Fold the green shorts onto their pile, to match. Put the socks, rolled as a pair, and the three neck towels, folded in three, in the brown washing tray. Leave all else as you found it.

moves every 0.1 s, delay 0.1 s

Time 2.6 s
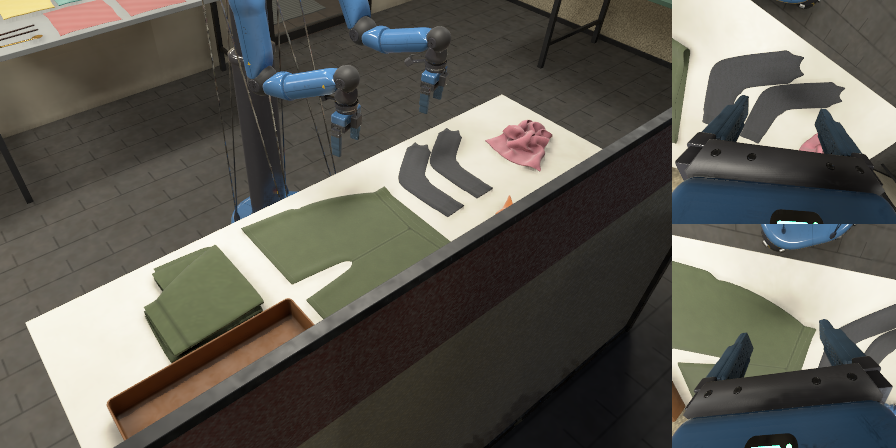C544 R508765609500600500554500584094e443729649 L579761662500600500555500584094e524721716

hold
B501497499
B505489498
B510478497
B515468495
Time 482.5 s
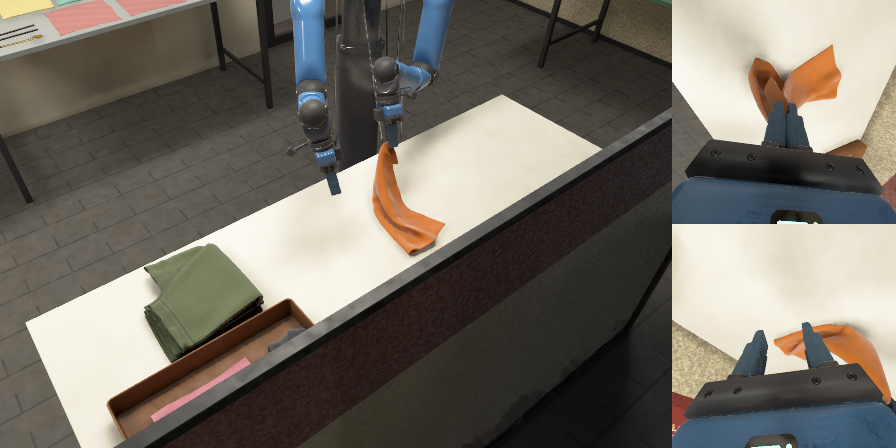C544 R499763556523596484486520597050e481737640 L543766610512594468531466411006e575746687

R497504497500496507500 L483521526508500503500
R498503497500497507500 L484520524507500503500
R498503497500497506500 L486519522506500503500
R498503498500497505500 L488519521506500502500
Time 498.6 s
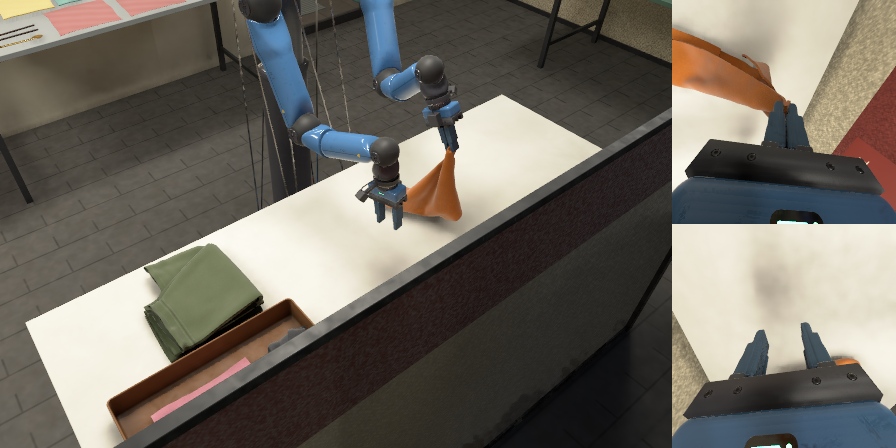C544 R537777534511599491425514565047e477739595 L582741571534589469565454440006e542735652

hold
hold
hold
hold
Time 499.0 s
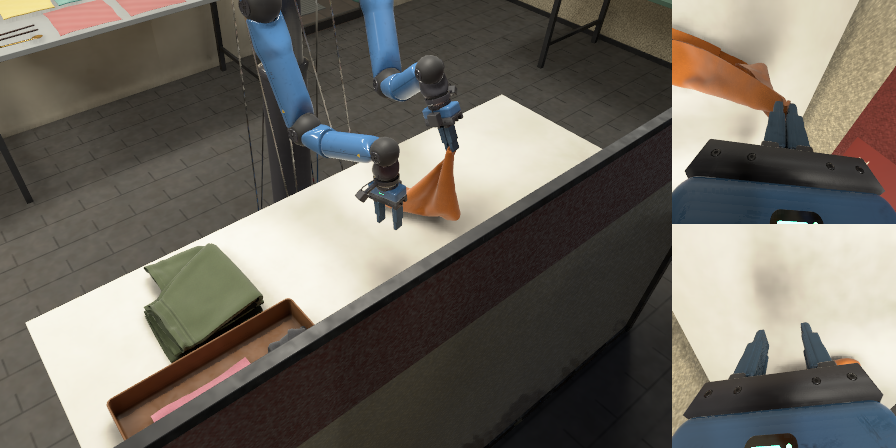C544 R537777534511599491425514565047e477739595 L582741571534589469565454440006e542735652

hold
hold
hold
hold
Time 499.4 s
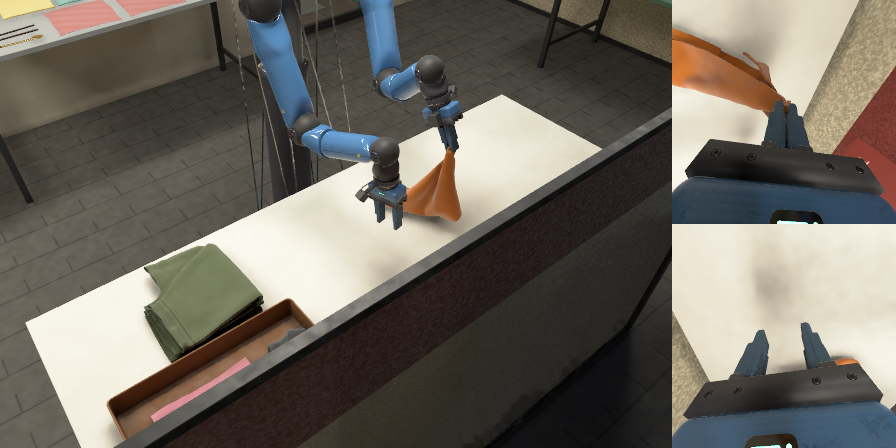C544 R537777534511599491425514565047e477739595 L582741571534589469565454440006e542735652

hold
hold
hold
hold
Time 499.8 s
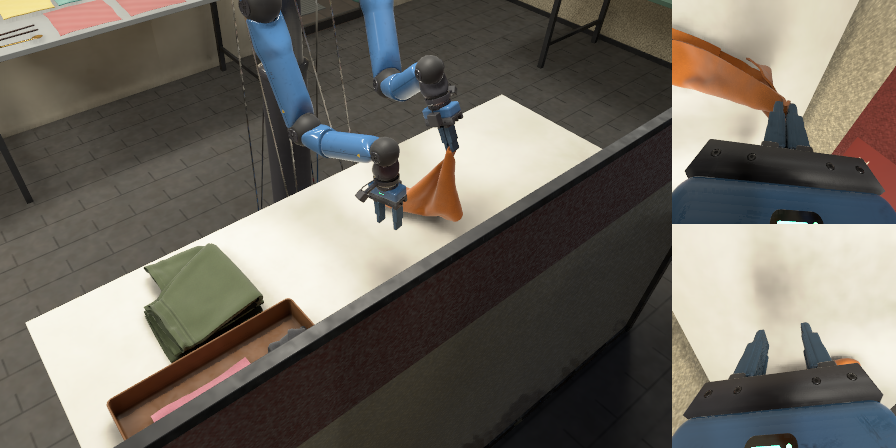C544 R537777534511599491425514565047e477739595 L582741571534589469565454440006e542735652

hold
hold
hold
hold
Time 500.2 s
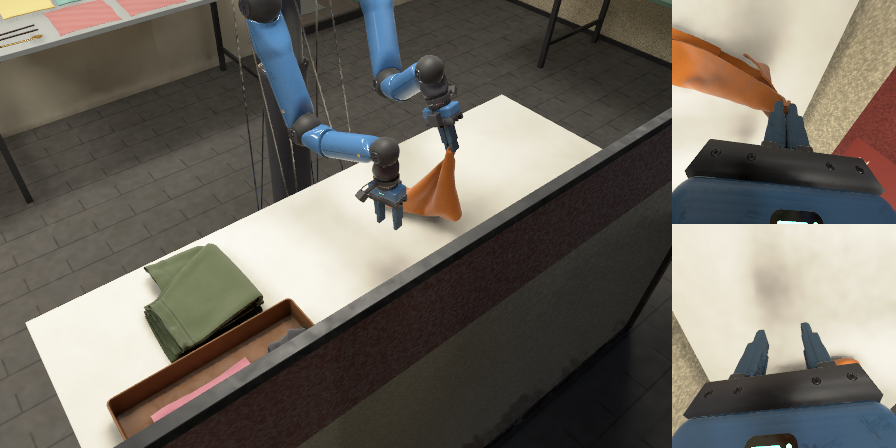C544 R537777534511599491425514565047e477739595 L582741571534589469565454440006e542735652

hold
hold
hold
hold
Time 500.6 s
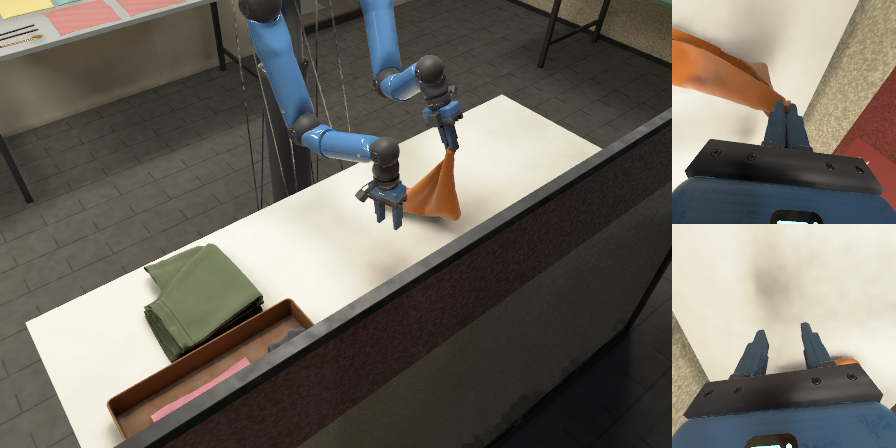C544 R537777534511599491425514565047e477739595 L582741571534589469565454440006e542735652

hold
hold
hold
hold
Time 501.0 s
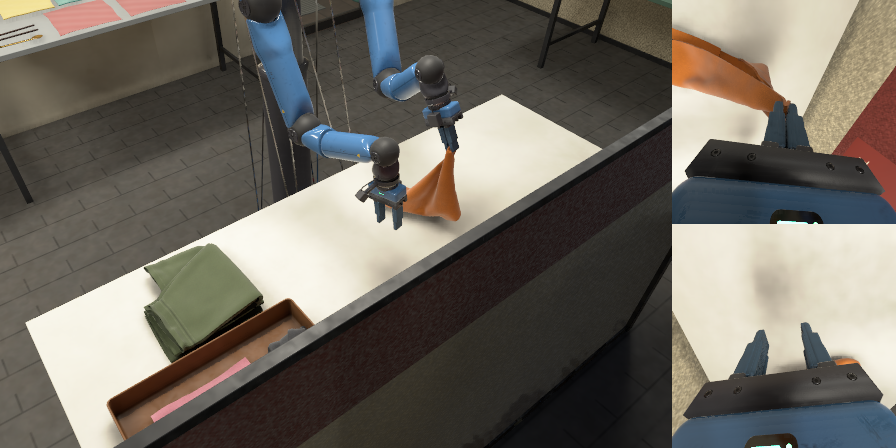C544 R537777534511599491425514565047e477739595 L582741571534589469565454440006e542735652

hold
hold
hold
R496497501501502497500 L500492501498498498500
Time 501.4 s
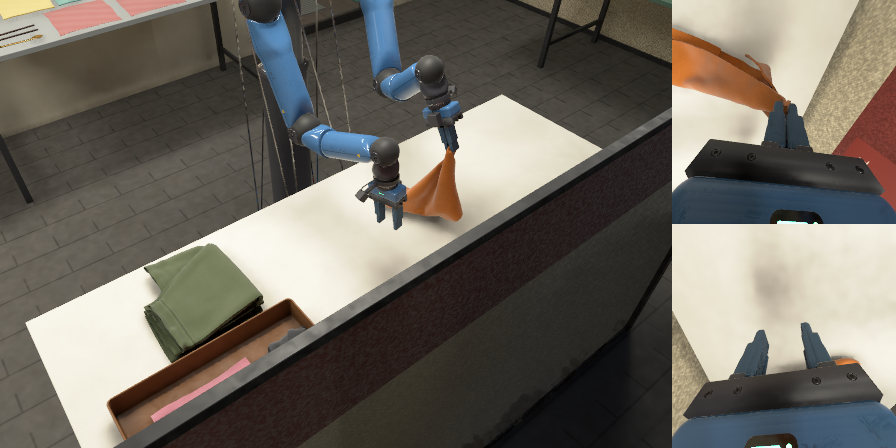C544 R537777534511599491425514565047e477739595 L582741571534589469565454440006e542735652

R492493502503503495503 L501484502497496495500
R490491503505504493500 L501478502496495494500
R489491504505504491506 L500476502495495494500
R489490505506505490500 L501473502495494493500
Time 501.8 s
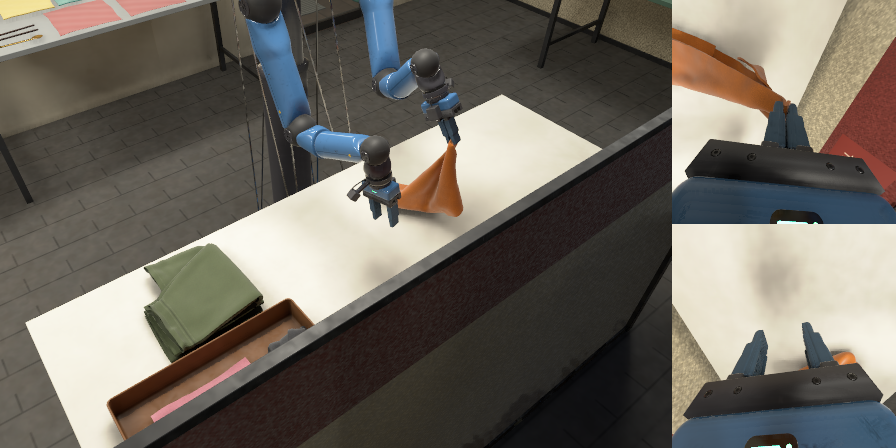C544 R534774535519598495430517569053e474740595 L582734572542584466565446446006e541735652

R489488506507505490504 L502471503494493492500
R488487507507506489500 L503469503493493491500
R488486507507506488503 L503467503493493490500
R489485508508506487500 L503465504494492490500
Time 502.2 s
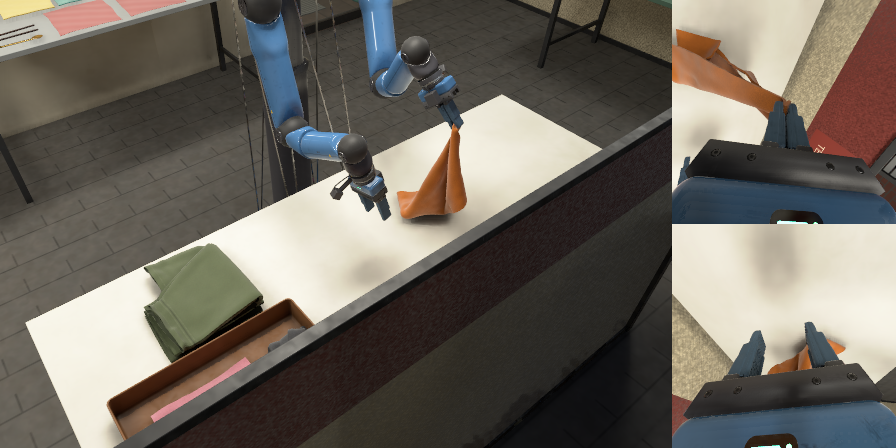C544 R529769538535594503439520577060e468742598 L583721573555575464562434458006e539734650

R489484509509507486500 L503464505494491490500
R490484511509507486500 L503464506495491491500
R492483513509507486500 L503464507496491491500
R494482515510507485500 L503464507497491492500
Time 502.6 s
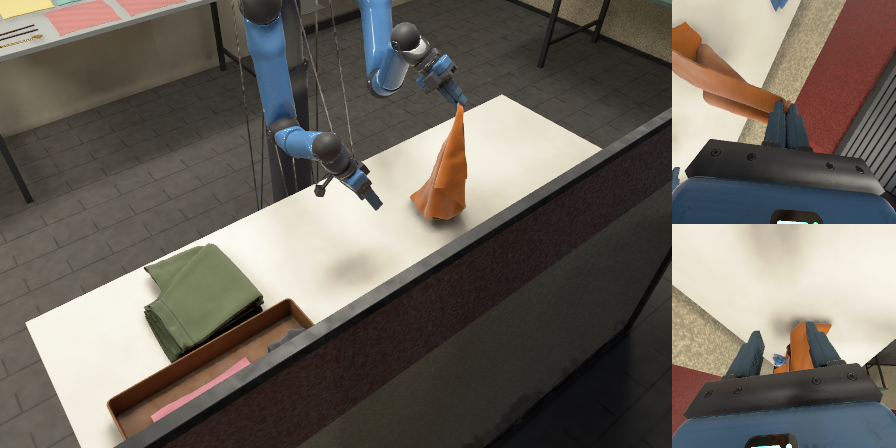C544 R524761542554584509452522585060e461744601 L585705575570563466557423472006e537731645

R495481516510508485500 L504465507497491492500
R496481517509508485500 L503466507497491492500
R497482517509507486500 L503468507497491492500
R499482517509507486500 L502471507497492493500
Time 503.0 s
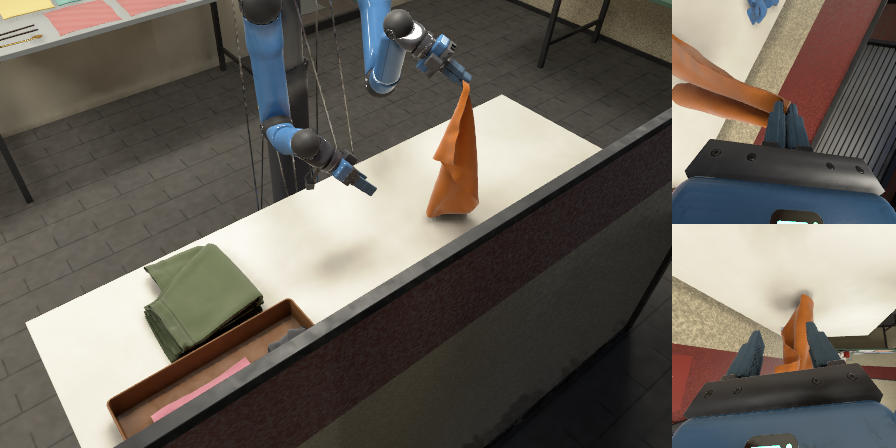C544 R522753549573568513467518593060e455747609 L586690578581553474550415483006e535726639

R500482517509507486500 L501474506498493494500
R501483518508506486500 L501477505499493495500
R502484518508506487500 L501478504499494495500
R503485518507506488500 L501481504499495495500
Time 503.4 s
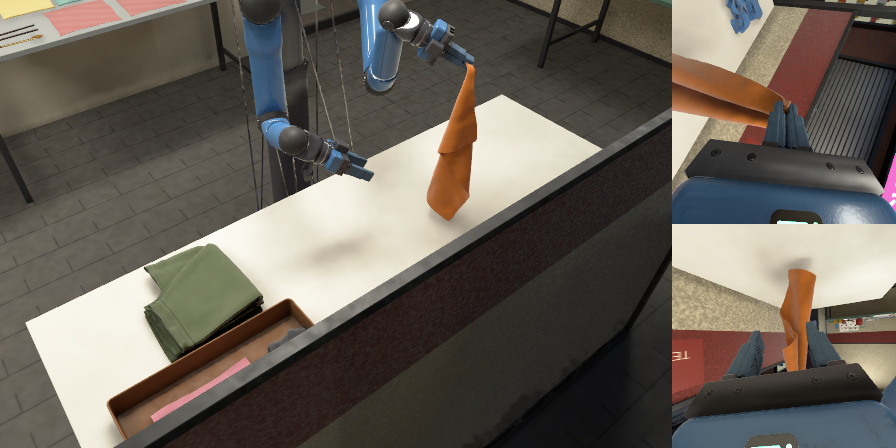C544 R522746557586549512480511597060e451748619 L587679581587545482544411490006e533722633

R504486518507505489500 L500483504499495496500
R504487517506505490500 L500485503499495497500
R504488515505504491500 L500487502499496497500
R504490513505503492500 L500490502500497497500
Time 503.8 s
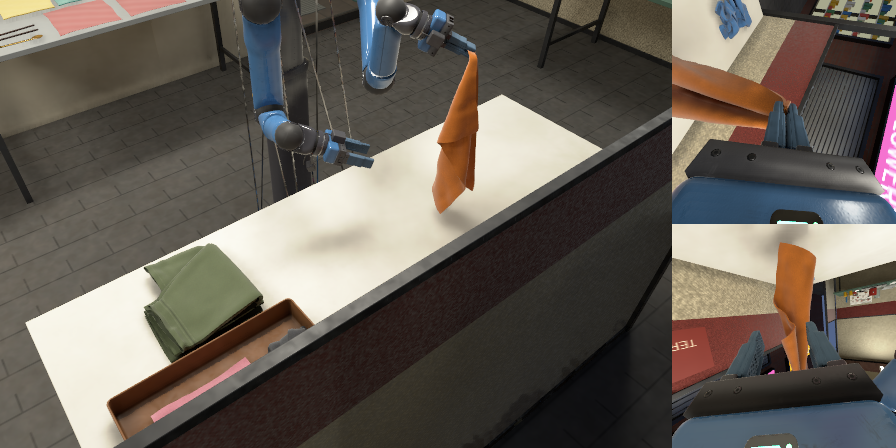C544 R524740564594534508490504599060e448747630 L587672582591540487540408495006e532718630

R503492511504503493500 L500491502500497497500
R501495507
R500498503501501499500
hold
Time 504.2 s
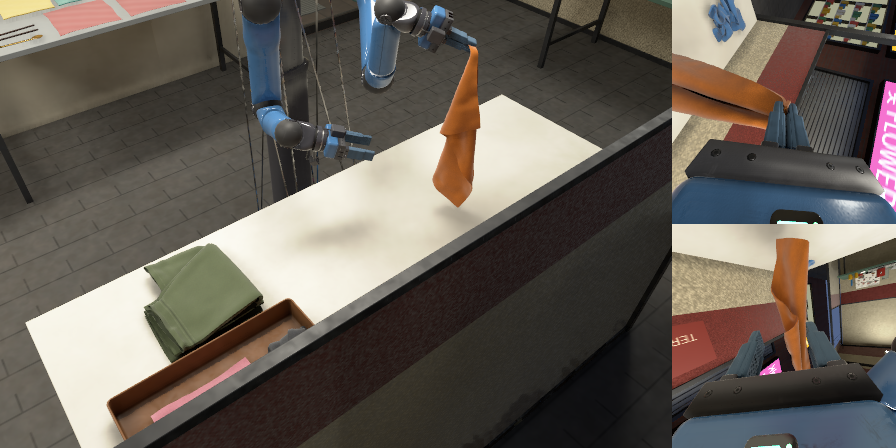C544 R525737568596526507493500600060e446747637 L587669583592537490537407496006e531716628

hold
hold
hold
hold
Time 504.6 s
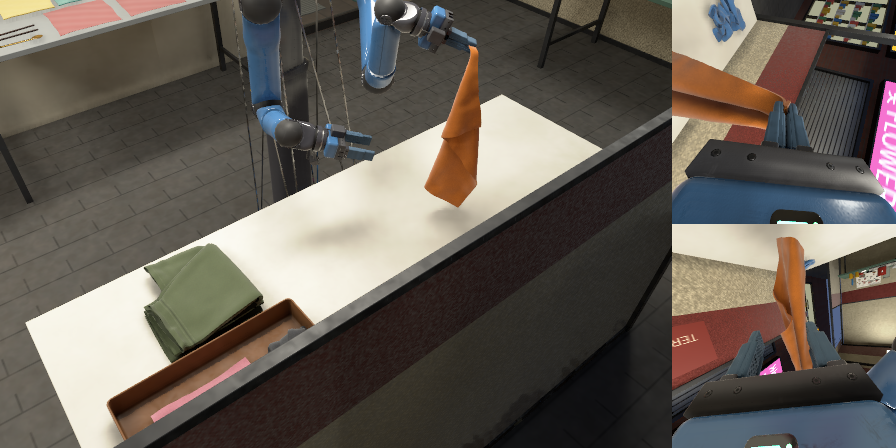C544 R525737568596526506494499600060e446747637 L587669583592537490537407496006e531716628

hold
hold
hold
hold
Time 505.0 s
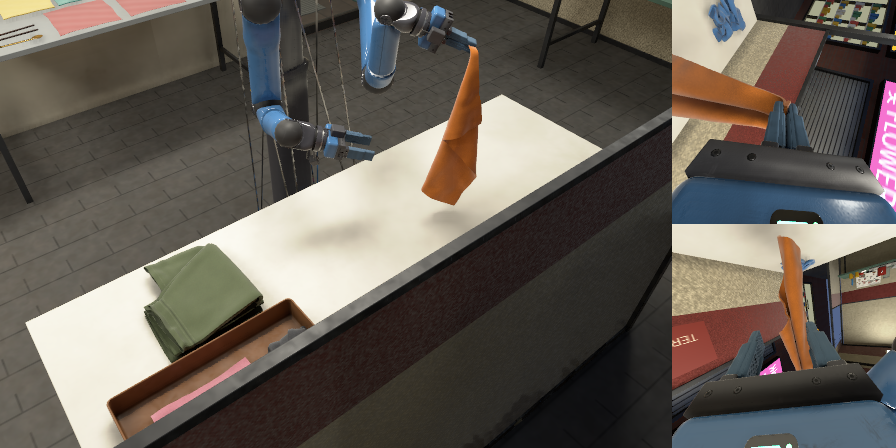C544 R525737568596526506494499600060e446747637 L587669583592537490537407496006e531717629

hold
hold
hold
hold
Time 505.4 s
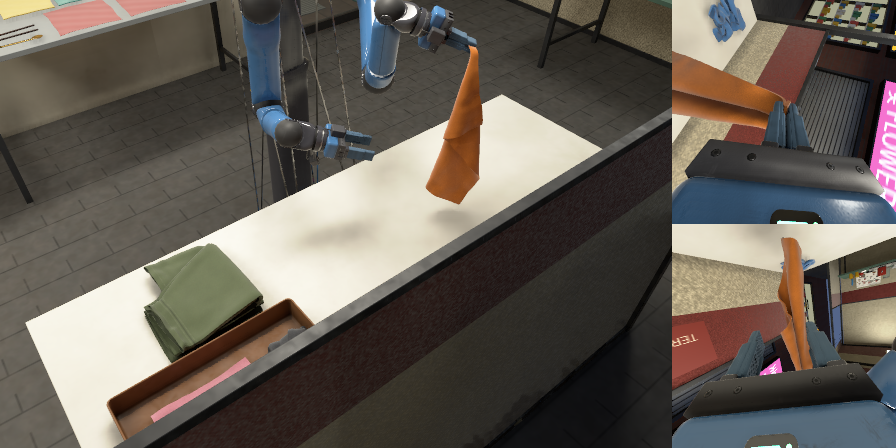C544 R525737568596526506494499600060e446747637 L587669583592537490537407496006e531717629

hold
hold
hold
hold
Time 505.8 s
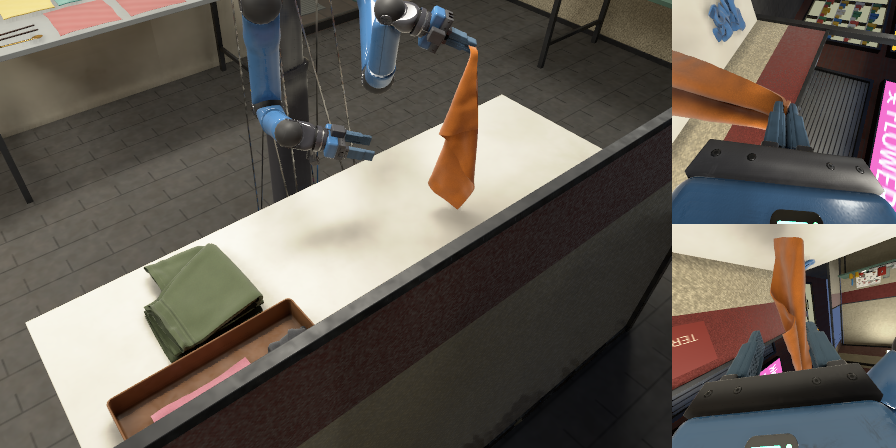C544 R525737568596526506494499600060e446747637 L587669583592537490537407496006e531717629

hold
hold
hold
hold
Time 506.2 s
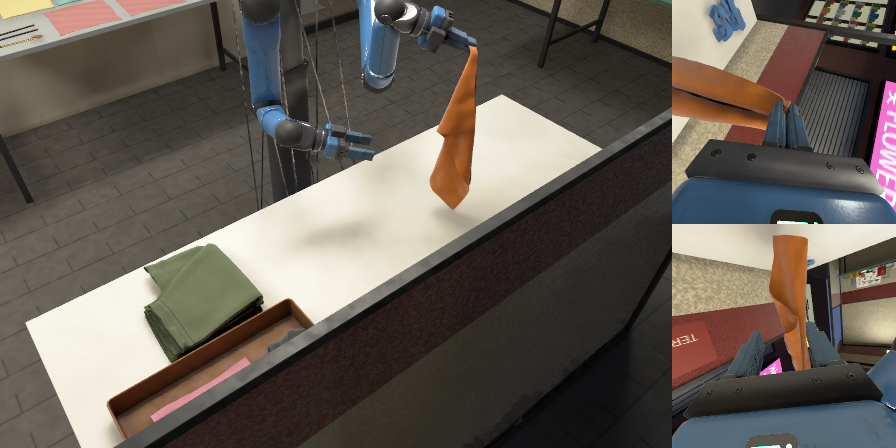C544 R525737568596526506494499600060e446747637 L587669583592537490537407496006e531717628

hold
hold
hold
hold
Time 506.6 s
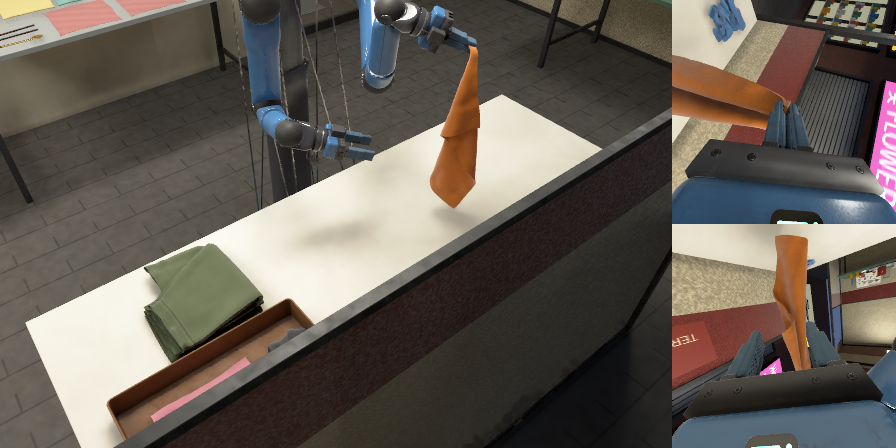C544 R525737568596526506494499600060e446747637 L587669583592537490537407496006e531717628

hold
hold
hold
hold
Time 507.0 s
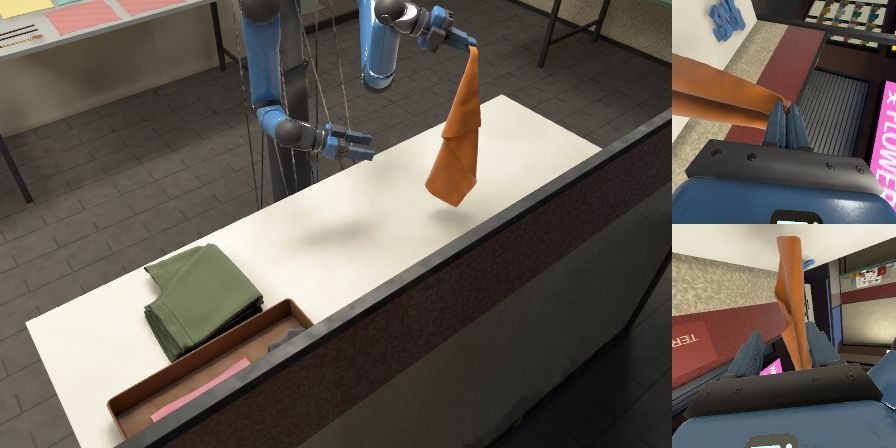C544 R525737568596526506494499600060e446747637 L587669583592537490537407496006e531717628

hold
hold
hold
hold
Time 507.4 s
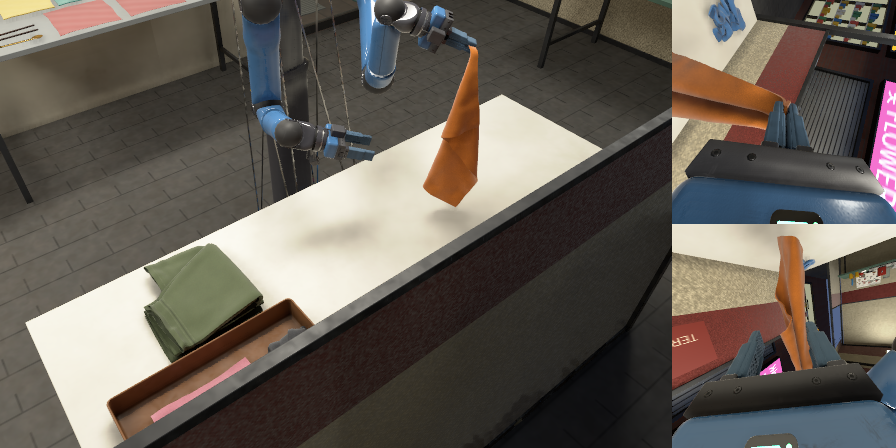C544 R525737568596526506494499600060e446747637 L587669583592537490537407496006e531717628

hold
hold
hold
hold
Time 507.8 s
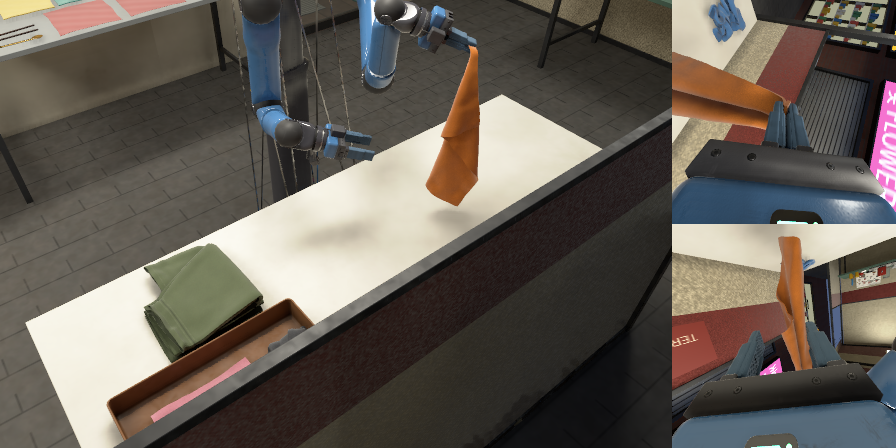C544 R525737568596526506494499600060e446747637 L587669583592537490537407496006e531717628

hold
hold
hold
hold
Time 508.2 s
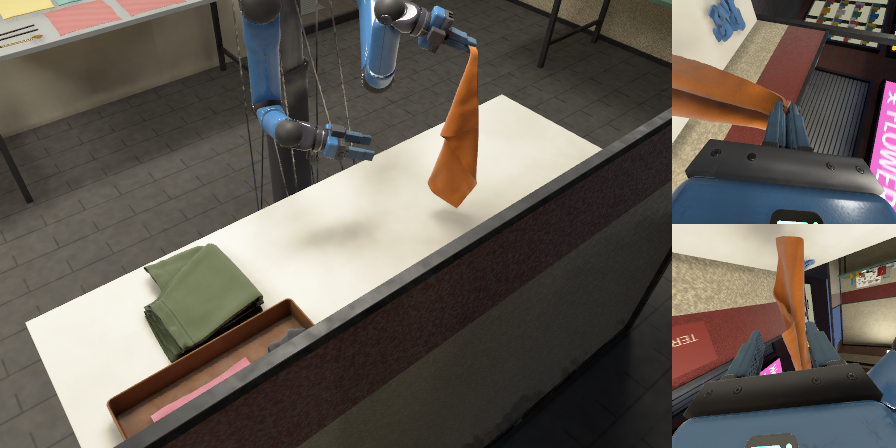C544 R525737568596526506494499600060e446747637 L587669583592537490537407496006e531717628

hold
hold
R500499499500499500500 L501499499500503500500
R500499498500498500500 L502499497500506499500
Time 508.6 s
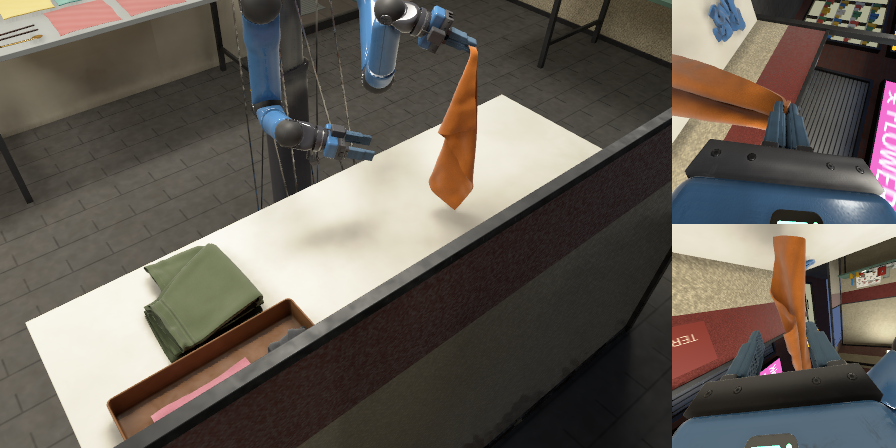C544 R525737568596526507493499600060e446747637 L587669583592537490537407496006e531717628

R499499498500498499500 L503499496499508499500
R499499498500498499497 L503500496499510500500
R499498498500498500500 L503500496500511500500
R500498498500497500496 L503500496500511499500
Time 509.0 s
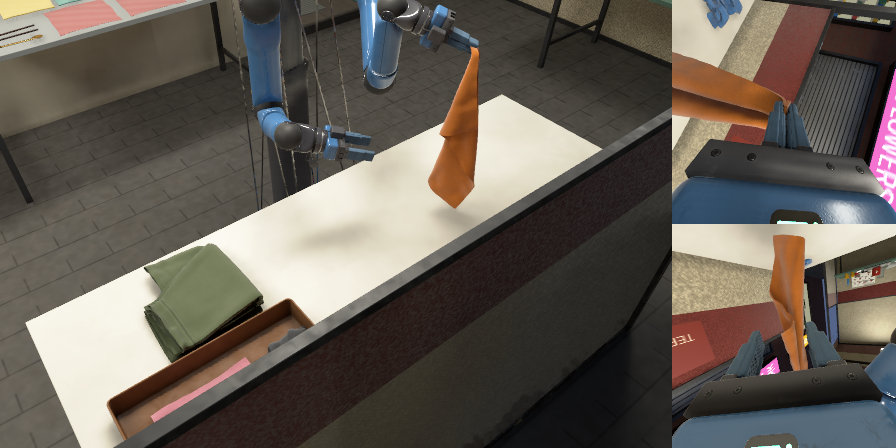C544 R525736567596525510490499600059e447747635 L588669581590537477536407491006e533718630

R499498498500497499500 L503499495499512499500
R499498497500497499500 L503499494499513499500
R499498497500497500500 L503500495500514499500
R499498497500497500496 L502500495500515500500
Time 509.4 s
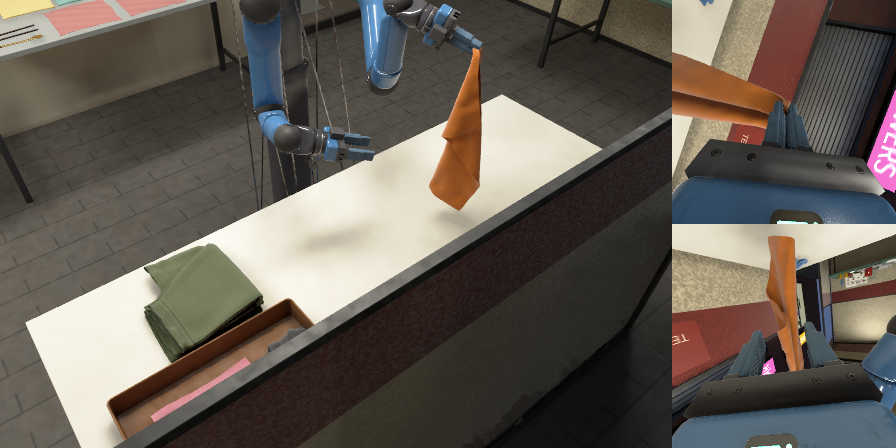C544 R524736566596525514486500599056e448747631 L590669578585536460532407485006e536721633

R499498497500497499500 L501499495499515500500
R499498497500496499500 L500500496499516499500
R499498496500496499500 L499500496500517499500
R498497496500496500500 L499499496500517499500
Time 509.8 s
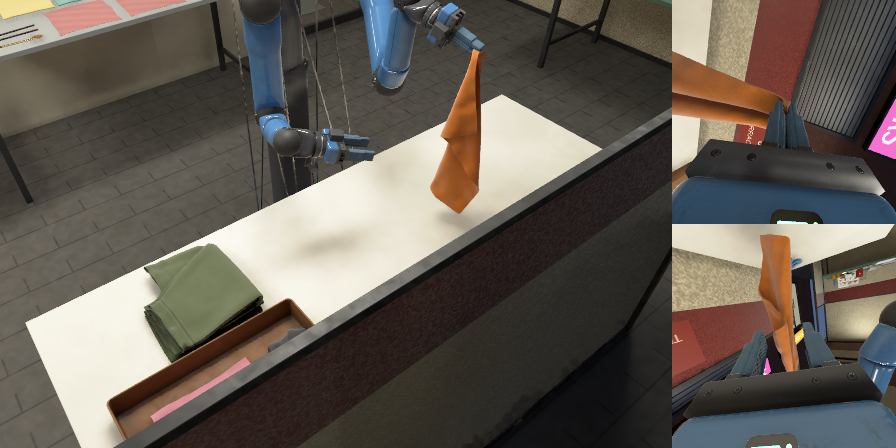C544 R524735564595524519480500598052e449748627 L590669576573535441527406479006e540724637

R498497496500496500500 L498500497500518499500
R499498496501496499500 L497500498500518500500
R499498496501496499500 L495499499500518500500
R498498496500496499500 L495499499499519500500
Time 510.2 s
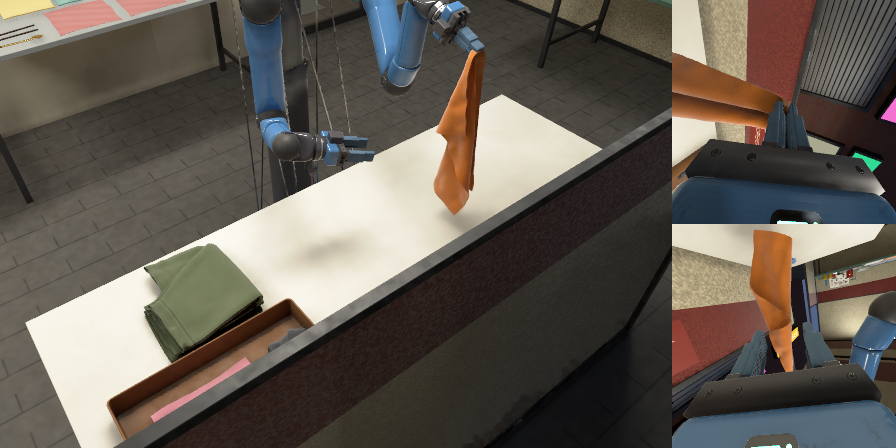C544 R523734562594522525474499597052e450748622 L589669575555534424520406472006e548726641

R498497496500496499500 L494499500499519500500
R499497496500496499500 L494500500500519500500
R499497496500496499500 L494500500500519500500
R498498496500495500500 L493500501500519501500
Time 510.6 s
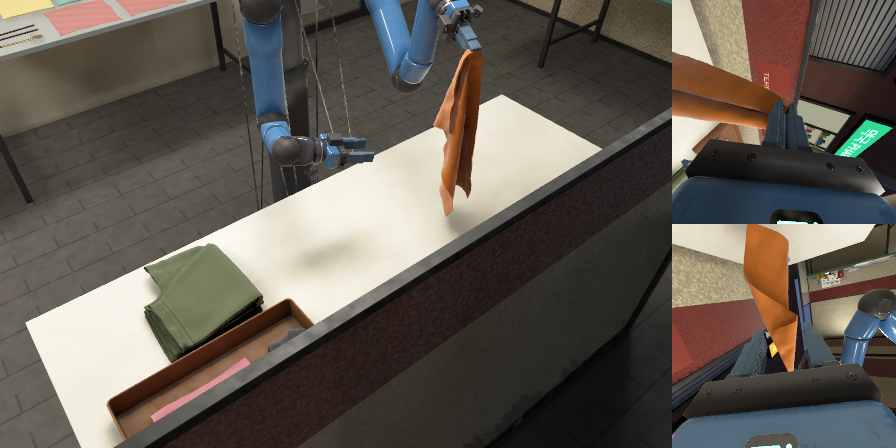C544 R522733561593521531469500595052e452747616 L586669575532534411511406468006e556726645

R498497496500496500500 L493500501500519501500
R499497496500496499500 L493500501500519500500
R499497496500496499500 L492499502500519500500
R498498496500496499500 L492499503500518500500
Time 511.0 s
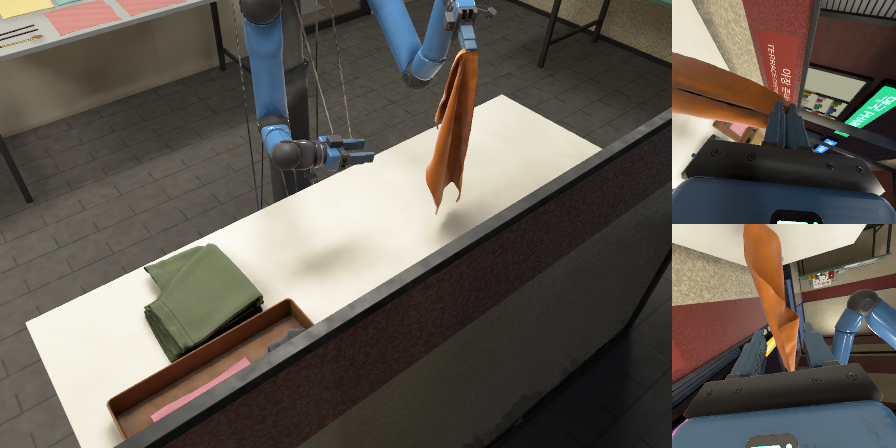C544 R522732559591520537462500593052e453747611 L583670575505534406502406466006e564726649

R498498496500496499500 L492499503500517500500
R498497497501496499500 L492499504500517500500
R498498497501496500500 L492499504500516500500
R499498496500497500500 L491500504500515500500
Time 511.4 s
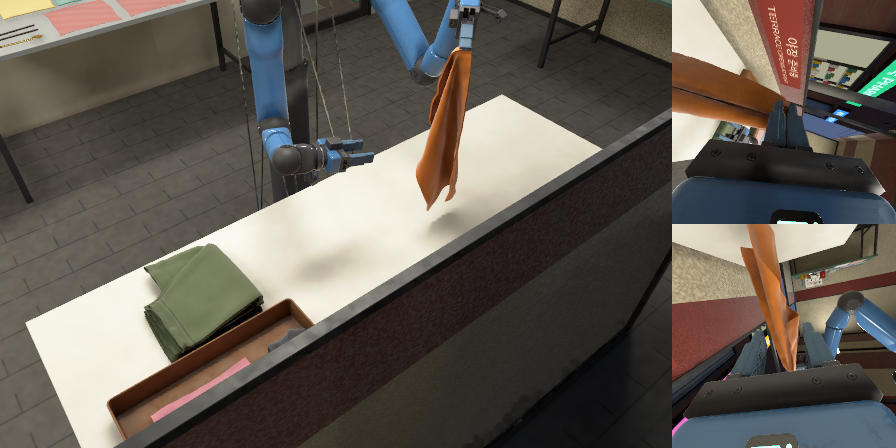C544 R521731557589519543457500590052e454746607 L580669577481534408493406466006e570724652

R499498497500497499500 L491500505500514500500
R499498497500497499500 L492499505500514500500
R498498497500497500500 L493499504500513500500
R498498498500497500500 L493500504500512500500
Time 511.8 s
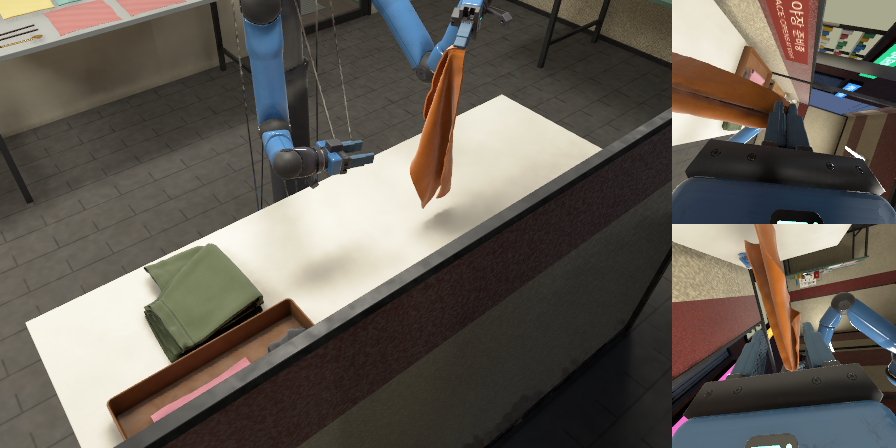C544 R521730556587518547453500588052e454745603 L576669579462534414486406469006e574722653

R499498498500498499500 L493500504500510500500
R499498498500498499500 L494500504500509500500
R499499498500498500500 L494499504500509501500
R499499498500498500500 L495499504500508500500
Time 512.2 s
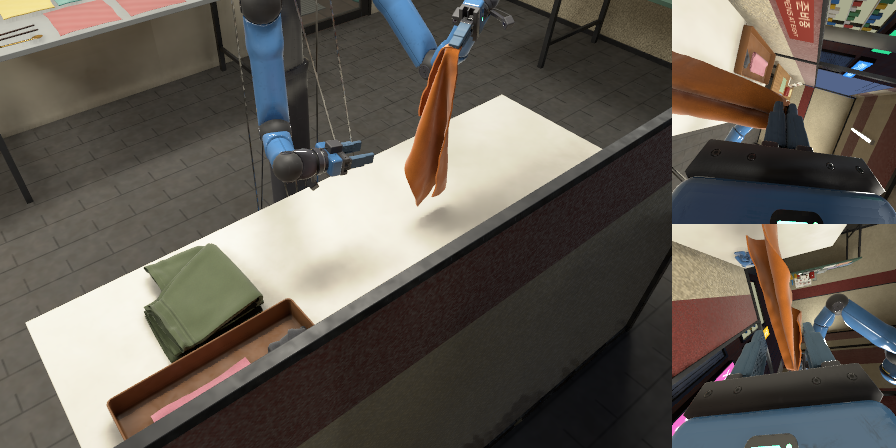C544 R520729555585517550449500586052e455745600 L573669580449534421481406471006e576720652

L498500502500504500500
hold
hold
L499499501
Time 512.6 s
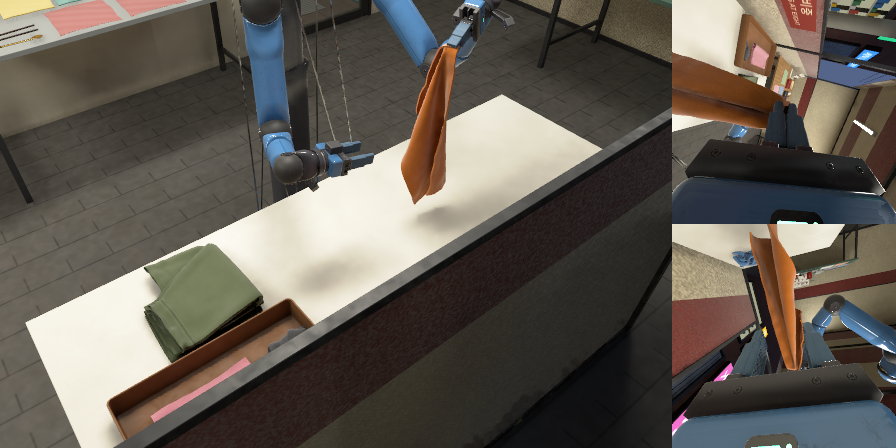C544 R520729554584517551448500585052e455744598 L573669581445534424480406472006e577719652

hold
hold
hold
hold
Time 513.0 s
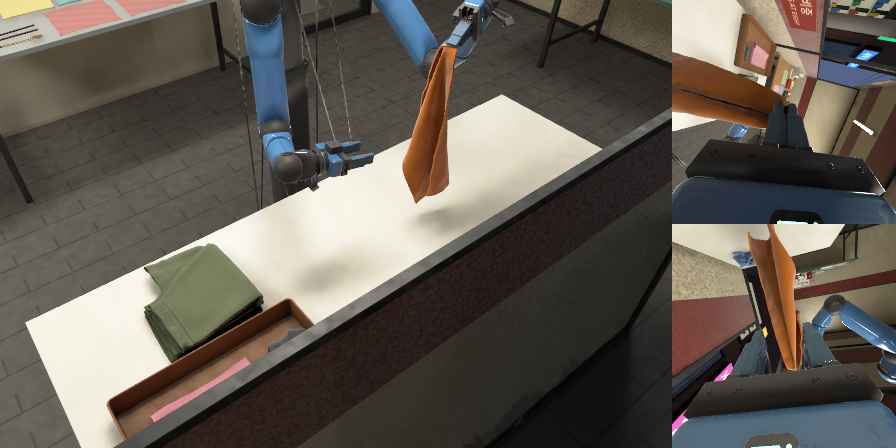C544 R520729554584517551448500586052e455744598 L572669581445534424480406472006e577719652

hold
hold
hold
hold
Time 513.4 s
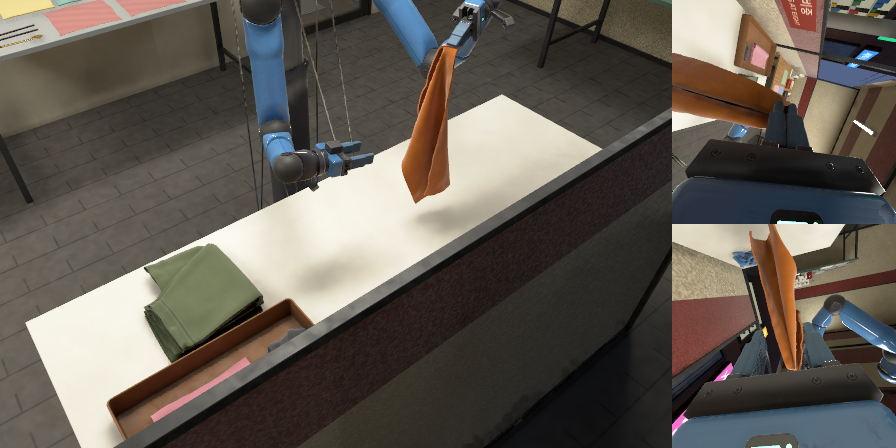C544 R520729554584517551448500586052e455744598 L572669581445534424480406472006e577719652

hold
hold
hold
hold
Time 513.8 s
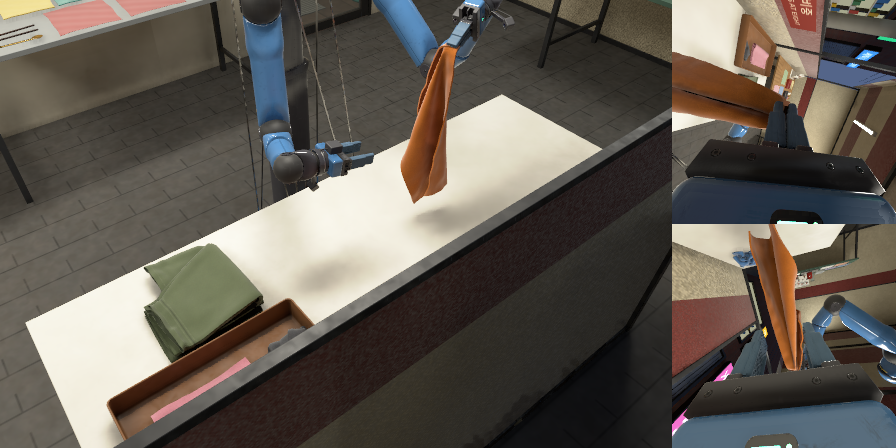C544 R520729554584517551448500586052e455744598 L572669581445534424480406472006e577719652

hold
hold
hold
hold
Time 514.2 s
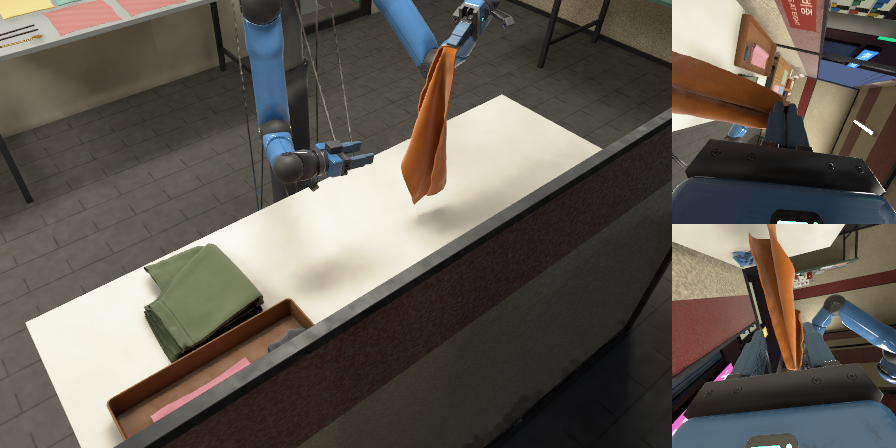C544 R520729554584517551448500586052e455744598 L572669581445534424480406472006e577719652

hold
hold
hold
hold
